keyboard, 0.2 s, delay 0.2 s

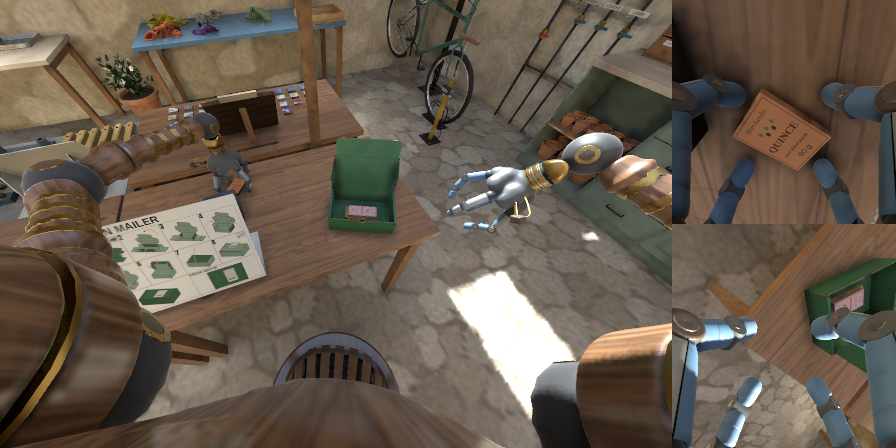R 385 542 421, -47 87 17, -33 -35 88, 80, tips 0 -50 179, 50 0 179, 0 50 179, -49 0 179. L -442 723 703, 0 100 0, -91 0 41, 106, tips 0 63 179, 63 0 179, 0 -63 179, -62 0 179. Base. Camera 1541, 0 83 56, 100 0 0

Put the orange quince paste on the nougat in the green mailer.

R> x1 L> x17 thumb 0 -11 0 index -9 0 0 middle 0 8 0 ring 9 0 0
